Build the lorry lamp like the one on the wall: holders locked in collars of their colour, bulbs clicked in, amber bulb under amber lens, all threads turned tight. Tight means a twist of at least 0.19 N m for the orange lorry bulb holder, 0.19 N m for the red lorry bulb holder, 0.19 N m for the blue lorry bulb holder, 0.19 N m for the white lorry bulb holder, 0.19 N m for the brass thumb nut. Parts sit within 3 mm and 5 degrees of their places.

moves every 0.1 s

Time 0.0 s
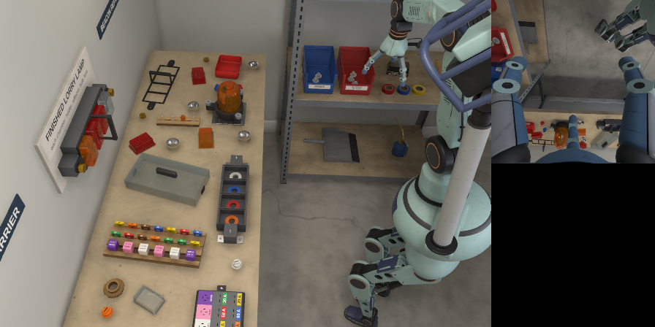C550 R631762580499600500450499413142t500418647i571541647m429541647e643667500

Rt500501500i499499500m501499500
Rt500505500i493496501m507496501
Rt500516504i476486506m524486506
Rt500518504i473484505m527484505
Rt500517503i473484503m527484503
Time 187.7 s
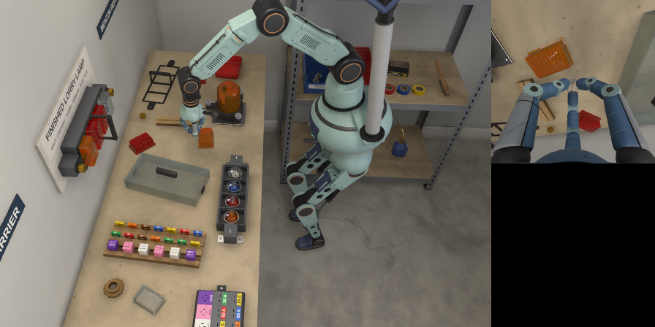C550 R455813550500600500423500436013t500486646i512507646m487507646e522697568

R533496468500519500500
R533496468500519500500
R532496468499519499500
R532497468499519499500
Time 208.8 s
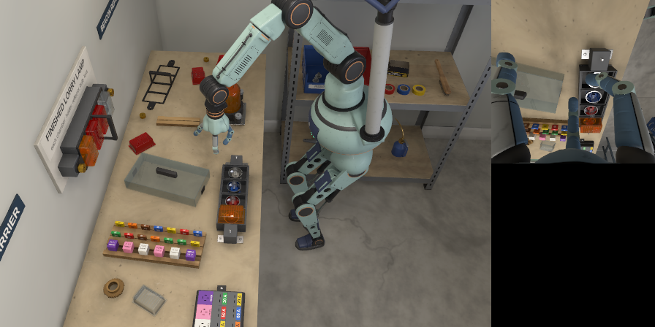C550 R476800527500600500582500443088t500404640i526516647m474515647e537685561

R485495552500512500500
R486496552501512500500t500501501
R487496553501512500500t500501500
R486496552501512500500
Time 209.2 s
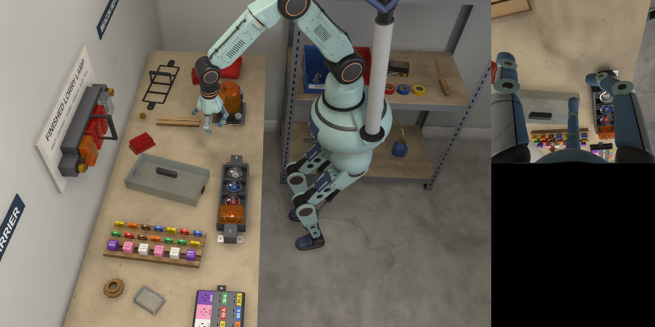C550 R470798549500600500571500429088t500405641i526516647m474515647e536683570

R486496552501512500500t500501500
R487497552501511500500t500499500
R487498553500511500500t500498499
R487499553500512500500t500499500
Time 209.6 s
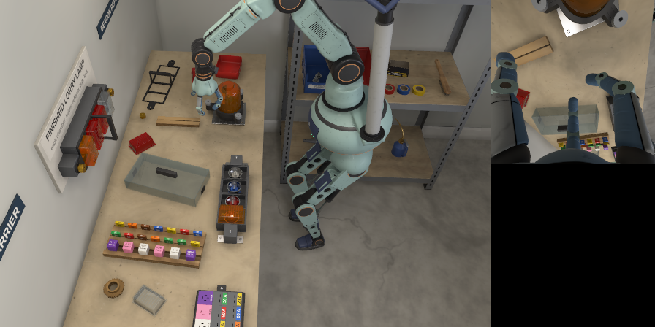C550 R464797572500600499557499418089t500404640i526516647m474515647e534683579

R487499552501512500500t500501500
R488499552501511500500t500501500
R488500553501512500500
R488501553501512500500
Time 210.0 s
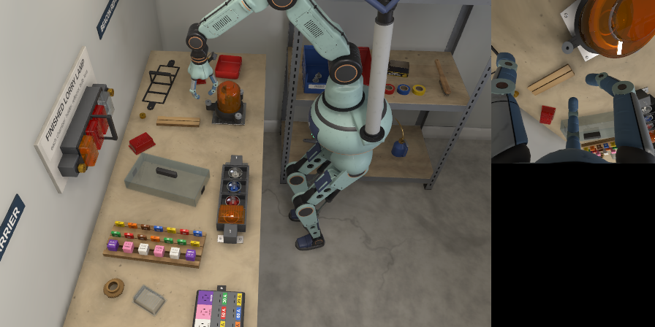C550 R459797592500600499544499410088t500405641i526516647m474515647e531686588

R488502553501512500500t500499500
R489503552501512500500
R489505553501512501500
R490506553500511501500t500501500
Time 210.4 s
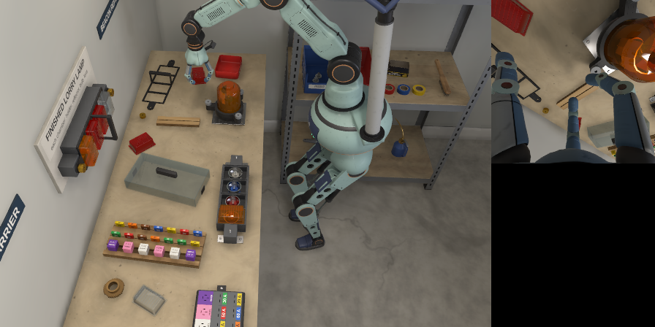C550 R453798618500600500525500403089t500404640i526516647m474515647e526692598

R490508552500508500500
R491511552501506500500
R492515552t500499500
R494519549
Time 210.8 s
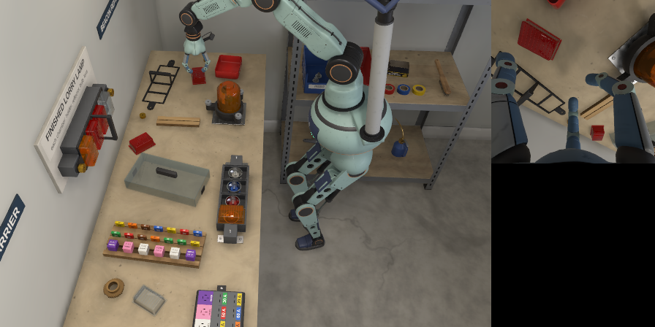C550 R450803640501600500515500401088t500404640i526516647m474515647e521701610

R498527542
R502534533t500502501
R502530518t500501500
R502522507
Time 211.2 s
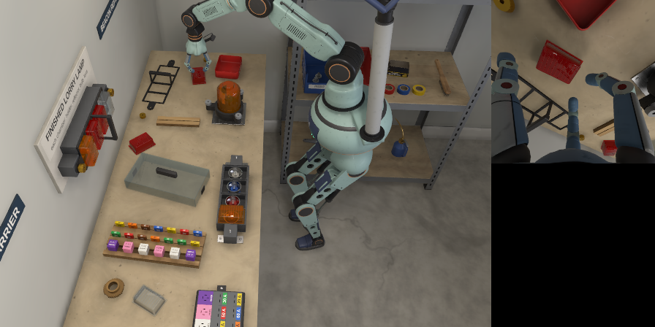C550 R450815655501600500516500401088t500405641i526516647m474515647e517712618

R501511501t500499499
hold
hold
Rt500499500
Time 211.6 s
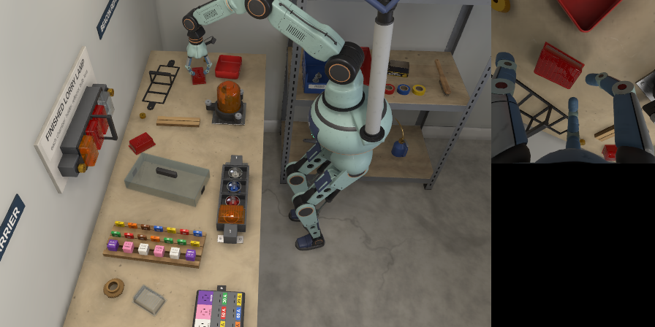C550 R450818655500600500516500401088t500404640i526516647m474515647e517713619

hold
hold
Rt500502501
Rt500501500
Rt500501500
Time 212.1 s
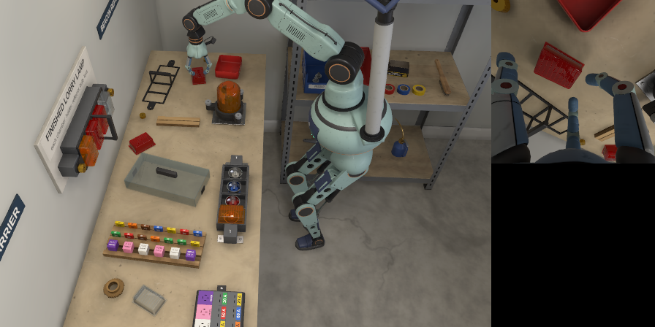C550 R450818655500600500516500401088t500405641i526516647m474515647e517713619

Rt500499499
R500502500
R499509498500501500500
R498516496
